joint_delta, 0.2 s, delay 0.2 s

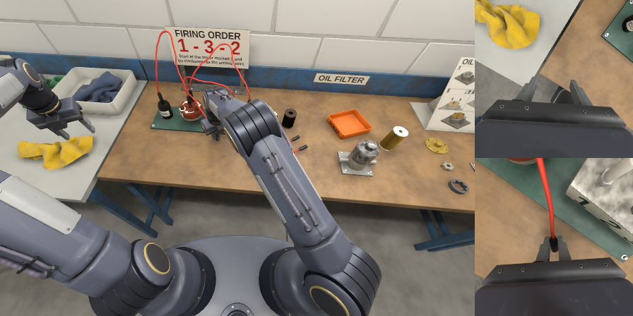R joints -42 75 -32 57 18 54 -14, 594 93 40, 13 9 -99, 55 -83 0, 14. L joints 35 22 7 76 -21 65 -2, 469 515 209, 14 6 -99, 39 -92 0, 66. Torso joints 558. Base. Head 0 56. Camera 44 3 700, 55 0 -83, 0 -100 0

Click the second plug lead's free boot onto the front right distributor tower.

R526421571559483445314486 B500500500
